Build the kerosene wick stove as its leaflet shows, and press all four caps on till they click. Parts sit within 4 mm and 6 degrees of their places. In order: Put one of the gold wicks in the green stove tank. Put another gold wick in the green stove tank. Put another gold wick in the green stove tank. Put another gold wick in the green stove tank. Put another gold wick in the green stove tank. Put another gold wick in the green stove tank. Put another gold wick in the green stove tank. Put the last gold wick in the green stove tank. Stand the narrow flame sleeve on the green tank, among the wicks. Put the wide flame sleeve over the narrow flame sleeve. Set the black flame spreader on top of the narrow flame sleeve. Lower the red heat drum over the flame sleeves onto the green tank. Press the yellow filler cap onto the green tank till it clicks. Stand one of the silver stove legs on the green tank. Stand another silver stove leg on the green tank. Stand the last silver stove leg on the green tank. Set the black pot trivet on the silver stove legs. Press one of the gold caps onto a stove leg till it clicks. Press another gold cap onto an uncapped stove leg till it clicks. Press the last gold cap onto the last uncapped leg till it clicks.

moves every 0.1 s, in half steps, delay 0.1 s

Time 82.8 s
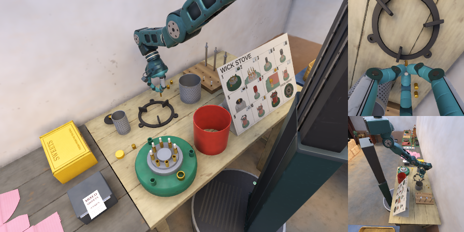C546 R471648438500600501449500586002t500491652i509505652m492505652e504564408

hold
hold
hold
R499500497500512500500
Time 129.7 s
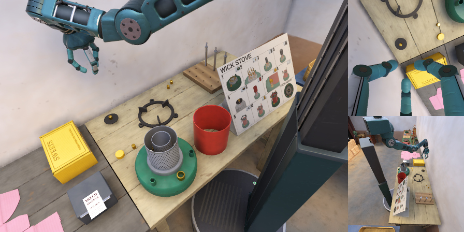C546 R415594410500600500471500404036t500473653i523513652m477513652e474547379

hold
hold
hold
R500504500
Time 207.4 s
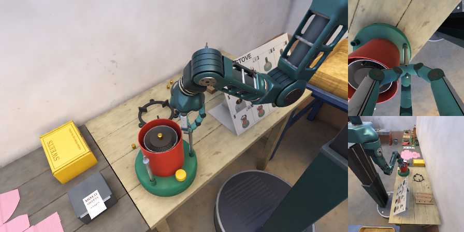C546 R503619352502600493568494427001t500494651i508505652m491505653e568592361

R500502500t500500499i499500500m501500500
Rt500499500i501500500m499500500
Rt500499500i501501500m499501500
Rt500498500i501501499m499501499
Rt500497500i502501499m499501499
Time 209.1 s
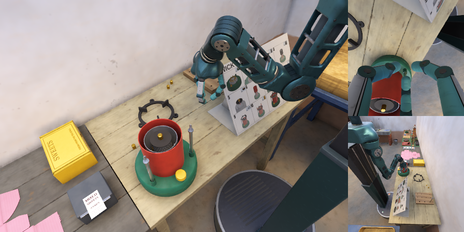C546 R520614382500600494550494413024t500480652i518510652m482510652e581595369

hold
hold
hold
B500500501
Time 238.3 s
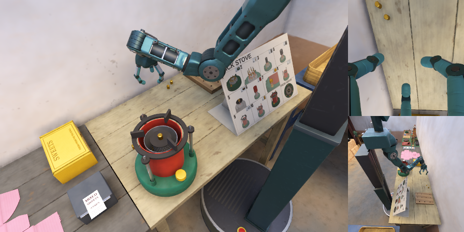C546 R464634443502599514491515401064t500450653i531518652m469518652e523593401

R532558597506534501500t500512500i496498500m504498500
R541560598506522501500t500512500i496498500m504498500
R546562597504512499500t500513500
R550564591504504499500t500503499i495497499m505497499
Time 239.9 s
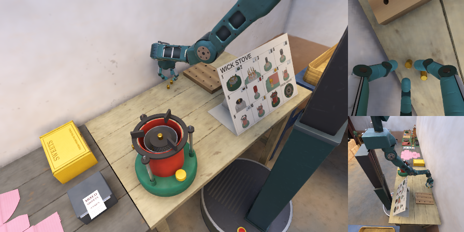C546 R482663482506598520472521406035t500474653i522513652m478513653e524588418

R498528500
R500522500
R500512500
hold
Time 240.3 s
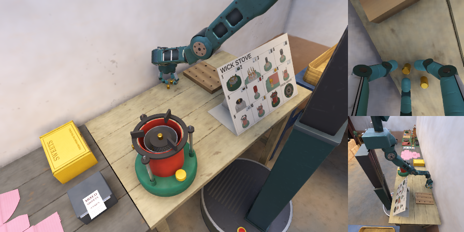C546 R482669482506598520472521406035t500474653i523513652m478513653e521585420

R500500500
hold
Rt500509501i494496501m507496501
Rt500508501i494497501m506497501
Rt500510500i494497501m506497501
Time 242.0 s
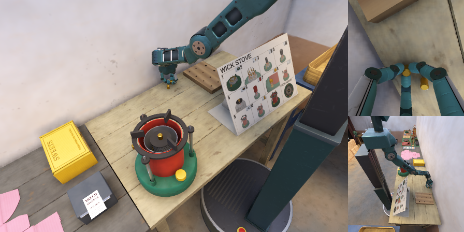C546 R482669482506598520472521406011t500487653i512507653m488507653e521585420

R495468491t500537470i456475453m543475454
R484450468500504500500t500540466i453473444m546473444
R469438443500508500500i454474446m547473444
R458430420500508500500t500537469
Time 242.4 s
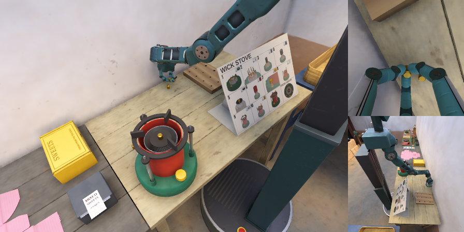C546 R480661478506598520470521407007t500491651i510506652m488507653e524590414

R456426405500506498500m547473445
R461426396t500536470
R472428391498496500500
R490430392498482500500
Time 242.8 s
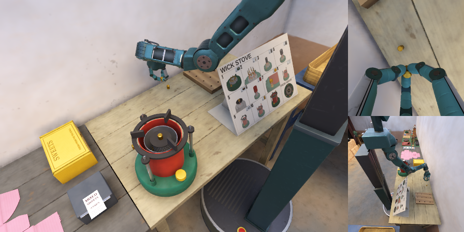C546 R472647460507598520467521408007t500491651i510506652m488507653e523591406

R508436396500470498500
R527444403500460498500
R540450410498454500500
R547456418498450500500
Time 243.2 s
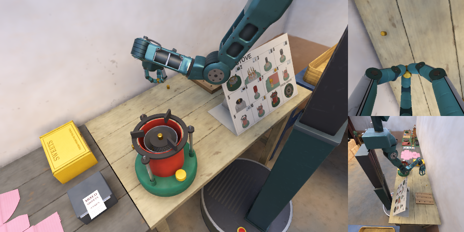C546 R474632435502598521490521403007t500491651i510506652m488507653e535600393

R551460422500446498500i455475446m547473444
R551460420500446498500i454475447
R548458416500448498500i454475447
R540454410498452500500i454476447
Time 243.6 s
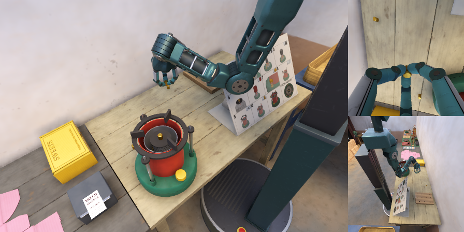C546 R484622417494598521528521406007t500491651i510506652m488507653e551604388

R533454403498454500500t499536471i454476447
R526456398500456498500i454476447
R522460396500456498500i454476446m547473443
R518466393498456498500i454476446
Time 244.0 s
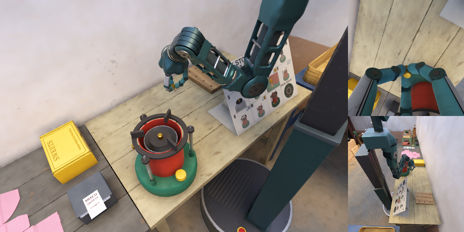C546 R490614399488598518554522419007t500491651i510506652m488507653e555605385

R518474391498456500500t499535471i454476446
R521482390498454500500t499535471i454476446
R522490392498454500500t499535471i454476446m548474443
R530498395498456500500t499535471i454476446m548474443
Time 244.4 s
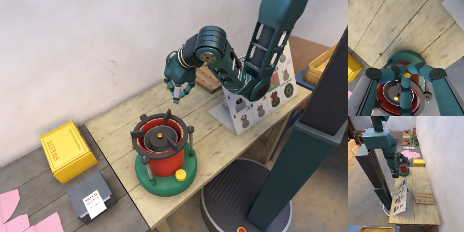C546 R496608372483598512581521445007t500491651i510506652m488507653e556605380

R535502402498460500500t499535471i454477446m548474442
R534504424498472498500t499535471i454477446m548474442
R527506447500482498500t499535472i454477447m548474443
R514504474t499535472i454477446m548474442
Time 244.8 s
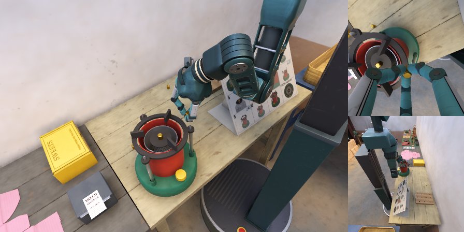C546 R503608354481598508592521466007t500491651i510506652m488507653e558605377

R503502492498496500500t499535472i454477446m548474442
R498500500t499535472i454477446m548474442
Rt499535472i454477446m548474442
Rt499535472i454477446m548474442
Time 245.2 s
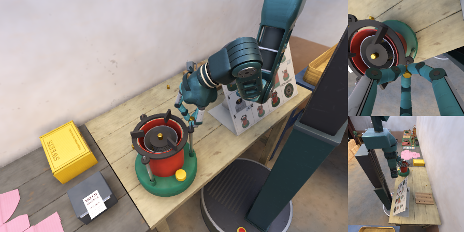C546 R504608352481598507593520469007t500491651i510506652m488507653e558605377

Rt499535473i454477447m548474442
R498500498t499535473i454477447m548474442
Rt499534473i454477447m548474442
Rt499534473i454477446m548474441
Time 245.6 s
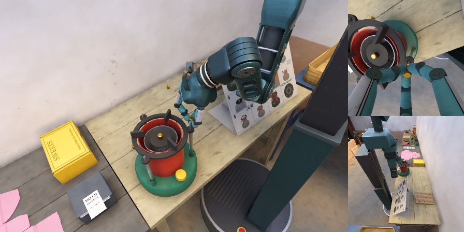C546 R504608351481598507593520469007t500491651i510506652m488507653e558605377

Rt499534473i453477446m548474441
Rt499534473i453477446m548474441
Rt499534473i453477446m548474441
R495496495500498500500t499534473i453477446m548474441
R482492485498494498500t499534474i453477447m548474441
R464486465497488494500t499534474i453478447m548474441
R447478441497484494500t499534474i453478447m548474441
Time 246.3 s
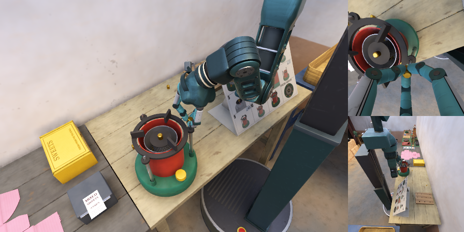C546 R502608350481598506594520471007t500491651i510506652m488507653e557604375

R442476422499486494500t499534474i453478446m548474440
R450484409499496496500t499534474i453478446m548474440
R464502408497506496500t499534474i453478446m548474440
R477524418497512496500t499533474i453478446m548474440
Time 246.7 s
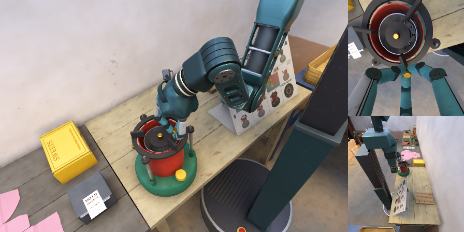C546 R490604332486599503596514478007t500491651i510506652m488507653e543597359

R488538438497514496500t499533474i453478446m548474440
R495540463497512496500t499533475i453478447m548474440
R496530483496508497500t499533475i453478447m548474440
R499514494t499533475i453478447m548474440
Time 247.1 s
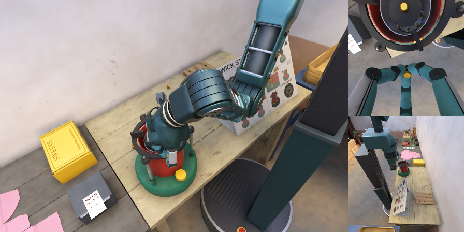C546 R487611320490600503595510469007t500491651i510506652m488507653e542595355

Rt499533475i453478447m548474440
R502500500t499533476i453478447m548474440
Rt499533476i453478447m548474440
Rt499533475i453478446m548474439
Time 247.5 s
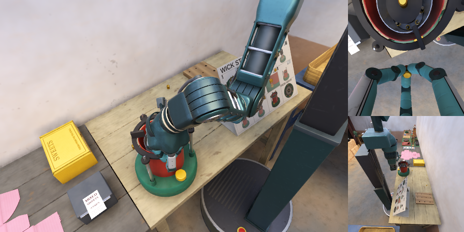C546 R487612320490600502594510468007t500491651i510506652m488507653e542595355

Rt499533475i453478446m548474439
R500490500t499533475i453478446m548474439e500490500
R500472500t498533476i453478447m548474440e500474500
R500460500t498533476i453478447m548474440e500460500
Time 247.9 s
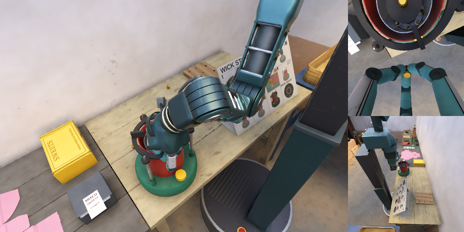C546 R487611320490600502594510468007t500491651i510506652m488507653e542595355

R500458500t498533476i453478447m548474440e500458502
R500466502t498533476i453478447m548474440e502464502
R500480502t498533476i453479447m548474439e500480502
Rt498533476i453479447m548474439
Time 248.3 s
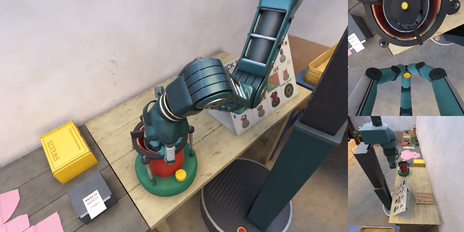C546 R487602320490600502594510468007t500491651i510506652m488507653e542586356

R500500500t498533476i453479447m548474439
Rt498532476i453479447m548474439
Rt498532476i453479447m548474439
Rt498532476i453479447m548474439
Rt498532476i453479447m548474439 B497500496
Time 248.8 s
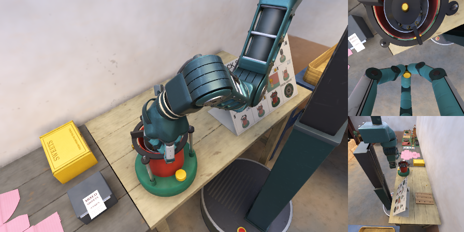C546 R487602320490600502594510468007t500491651i510506652m488507653e542586355

Rt498532477i453479447m548474439 B490500486
Rt498532477i453479447m548474439 B480501472
Rt498532477i453479447m548474439 B470501457
R506498497t498532477i453479447m548474439 B462502445
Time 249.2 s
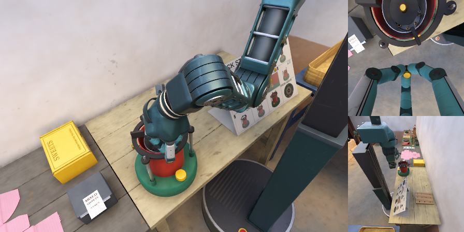C546 R488602321491600502593509464007t500491651i510506652m488507653e546586353

Rt498532477i453479447m548474438 B455503435
Rt498532477i453479447m548474438 B449504428
Rt498532477i453479447m548474438 B445505424
R498500500t498532477i453479447m548474438 B443505420
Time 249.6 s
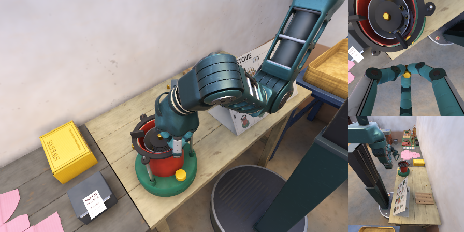C546 R494602324491600504586510450007t500490651i510506652m488507652e555586348

Rt498532477i453479447m548474438 B441506420
Rt498532477i453479447m548474438 B441506422
R500500498t498531477i453479447m548474438 B443505426
Rt498531477i453479447m548474438 B448505433
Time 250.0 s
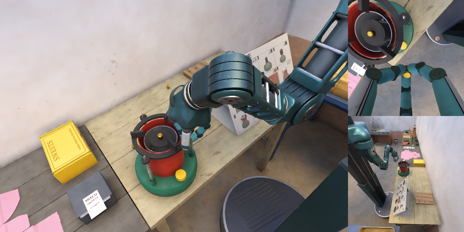C546 R502602328492600506571510431007t500490651i510506652m488507652e566586337

Rt498531477i453479447m548474438 B453504440
Rt498531478i453480447m548474438 B459503449
Rt498531478i453480447m548474438 B467503460
R498500501t498531478i453480448m548474438 B476502470
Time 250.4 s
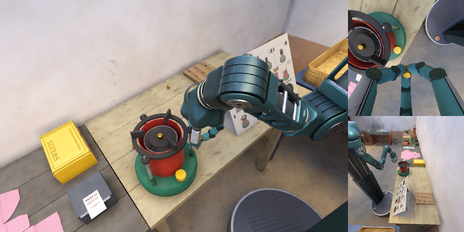C546 R509602329493599507557510419007t500490651i510506652m488507652e574586325

Rt498531478i453480448m548474438 B486502484
R499500503t498531478i453480448m548474438 B494502494
Rt498531478i453480448m548474438 B497502495
Rt498531478i453480447m548474437 B495502489
